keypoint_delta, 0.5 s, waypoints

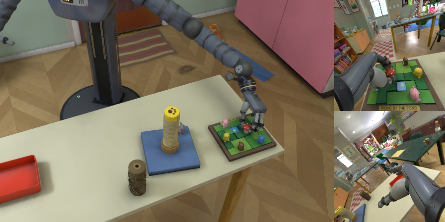R -536 691 909, 82 30 -49, -49 -9 -87, 96, tips 15 -12 123, 21 106 124, 4 106 125, -13 107 122, -28 104 102. L 340 968 841, -20 87 -46, -61 25 75, 25, tips 15 -28 124, 23 -68 125, 6 -68 125, -10 -42 56, -22 -42 51. Base. Camera 1022, 3 73 69, 100 -4 0

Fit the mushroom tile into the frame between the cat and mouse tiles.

L500506500509497490491505512t500490497i499506498m501506498r500499500l500500500 B500500500
